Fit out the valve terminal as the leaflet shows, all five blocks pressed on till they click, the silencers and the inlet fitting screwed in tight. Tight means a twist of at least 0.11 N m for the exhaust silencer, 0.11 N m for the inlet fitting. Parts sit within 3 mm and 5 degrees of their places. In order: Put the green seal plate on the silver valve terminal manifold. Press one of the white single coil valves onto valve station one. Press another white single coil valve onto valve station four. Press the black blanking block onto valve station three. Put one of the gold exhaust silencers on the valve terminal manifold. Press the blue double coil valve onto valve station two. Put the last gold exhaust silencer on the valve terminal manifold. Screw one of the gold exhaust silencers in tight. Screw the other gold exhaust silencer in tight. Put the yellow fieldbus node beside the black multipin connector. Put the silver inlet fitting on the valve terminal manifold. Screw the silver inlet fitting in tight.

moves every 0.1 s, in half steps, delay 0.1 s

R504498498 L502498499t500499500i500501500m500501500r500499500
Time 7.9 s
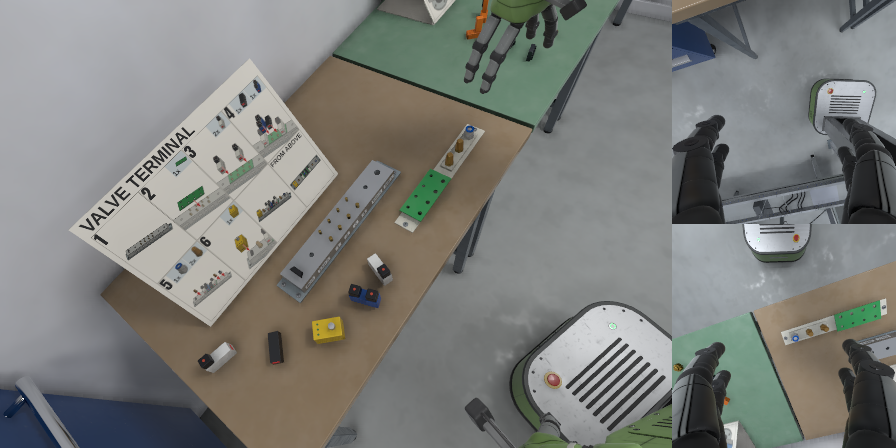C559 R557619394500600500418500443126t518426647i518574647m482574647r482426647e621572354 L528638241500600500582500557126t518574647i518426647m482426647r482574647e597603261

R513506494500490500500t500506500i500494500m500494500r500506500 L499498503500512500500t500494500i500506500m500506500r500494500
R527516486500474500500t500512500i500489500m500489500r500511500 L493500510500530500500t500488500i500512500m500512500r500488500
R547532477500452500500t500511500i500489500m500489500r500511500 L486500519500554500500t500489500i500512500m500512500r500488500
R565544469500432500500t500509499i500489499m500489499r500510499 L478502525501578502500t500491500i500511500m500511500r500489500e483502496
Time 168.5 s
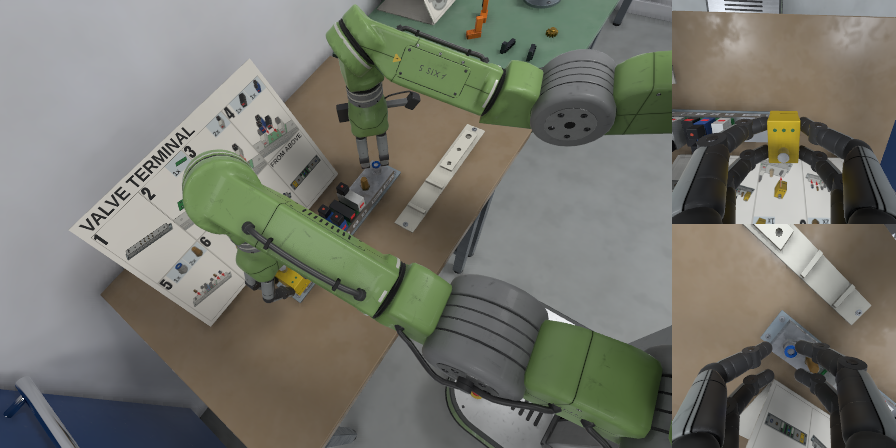C559 R494650377500600500514500401024t518480646i518520647m482520647r482480647e565603350 L456638311500600500438500421027t519521645i518478645m482478646r482522646e520597273

R498498498500386500500
R496498499502386502500
R498498498502386502500
R498498498500386500500
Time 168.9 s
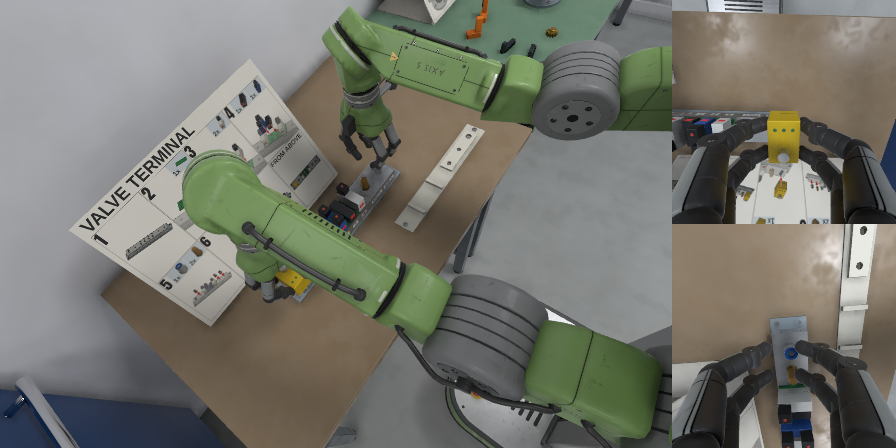C559 R493650377500600500581500442024t518480646i518520647m482520647r482480647e565599350 L456638311500600500438500421027t519521645i518478645m482478646r482522646e520597273

R498498498500386500500
R497498496500386502500
R498500498500386502500
R496498499500386500500
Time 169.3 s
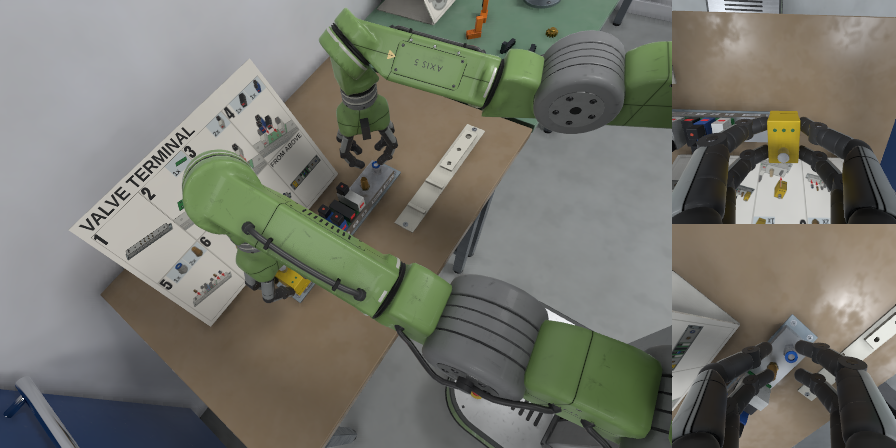C559 R492650376500600500598500518024t518480646i518520647m482520647r482480647e564596350 L456638311500600500438500421027t519521645i518478645m482478646r482522646e520597273

R496498499502386500500
R497500496502388502500
R498508498500400502500
R500516498500416500500
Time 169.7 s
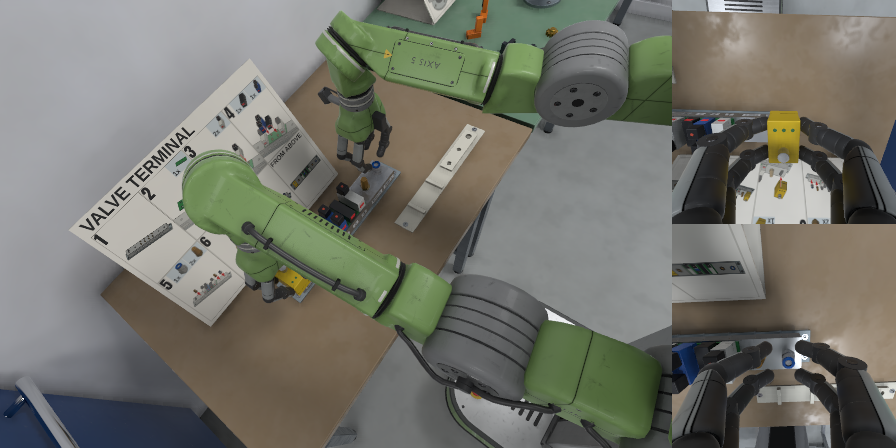C559 R490650376500600500563500578024t518480646i518520647m482520647r482480647e563592350 L456639311500600500438500421027t519521645i518478645m482478646r482522646e520597273

R500528498500444500500
R500534500500470500500
R502528500500488500500
R502514500
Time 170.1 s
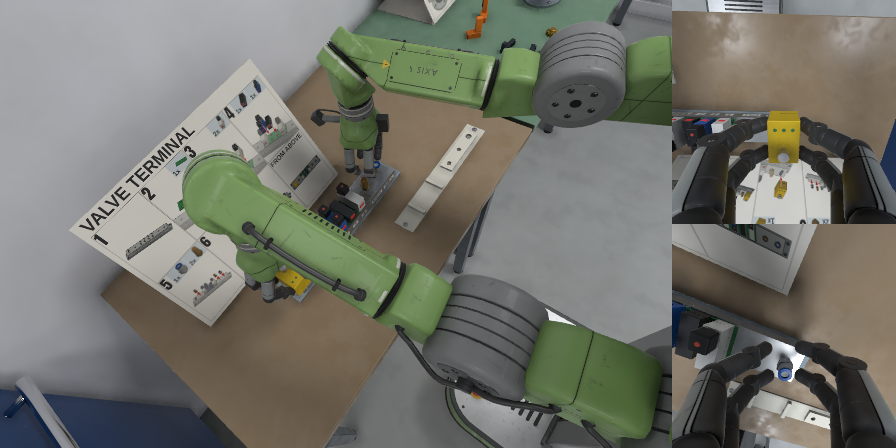C559 R490656376501600500523500597024t518480646i518520647m482520647r482480647e563592350 L456638311500600500438500421027t519521645i518478645m482478646r482522646e520597273

R504506499
hold
hold
hold
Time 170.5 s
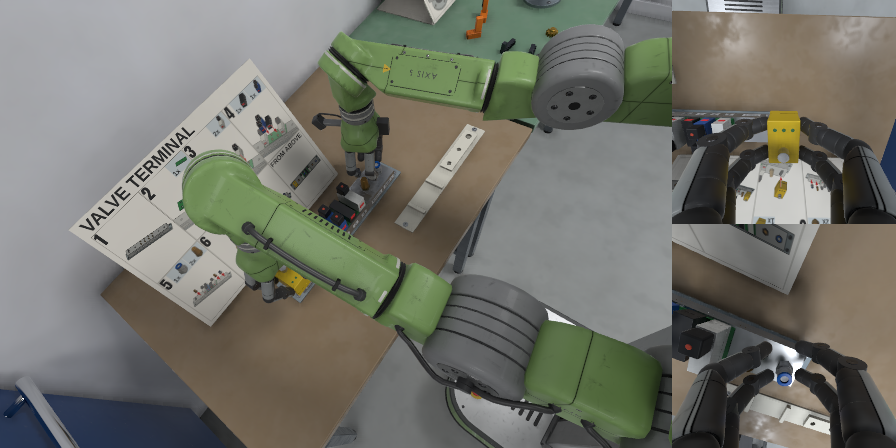C559 R490657376500600500523500597024t518480646i518520647m482520647r482480647e563593350 L456638310500600500438500421027t519521645i518478645m482478646r482522646e520597273

Rt500504500i500495500m500495500r500505500
hold
Rt500504500i500495500m500495500r500505500
Rt500504500i500495500m500495500r500505500
Rt500504500i500495500m500499500r500501500
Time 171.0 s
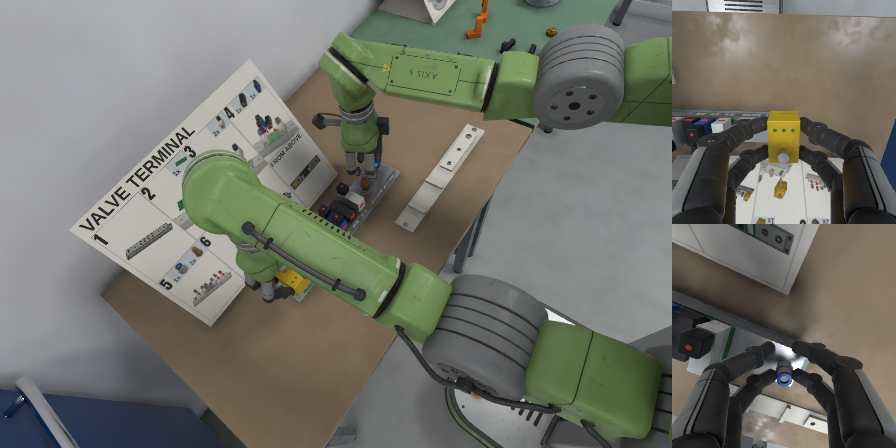C559 R490657376500600500523500597016t518484646i518516647m482516647r482484647e563593350 L456638311500600500438500421027t519521645i518478645m482478646r482522646e520597273

Rt500504500i500495500
Rt500504500i500495500r500500499
Rt500504500i500495500
Rt500504501i500495500 Lt499476490r501464482
